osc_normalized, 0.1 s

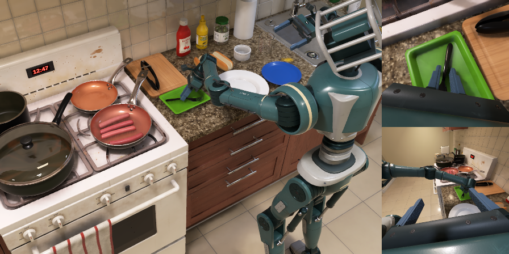R 395 -56 1264, 14 94 -31, 98 -9 16, 110. L 627 297 936, 12 56 -82, 85 -48 -21, 22. Camera -716 1143 2272, 60 -40 -69, -54 -84 2

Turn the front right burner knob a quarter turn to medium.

[0.000, 0.000, 0.000, 0.000, 0.000, 0.000, -1.00, -0.013, -0.005, 0.089, 0.000, 0.000, 0.000, 0.61]
